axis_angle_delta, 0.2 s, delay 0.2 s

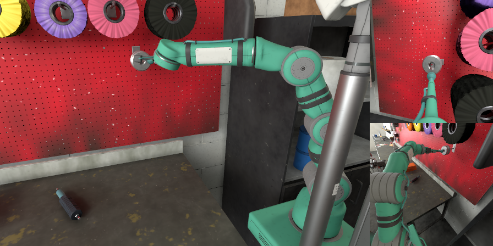R 650 442 571, 99 1 -17, 17 21 96, 40. Camera -399 651 703, 88 -31 -38, -33 -94 0

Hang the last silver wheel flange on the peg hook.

position: -7.1 -0.4 -3.1; rotation: -0.01 1.00 -0.03 13.1
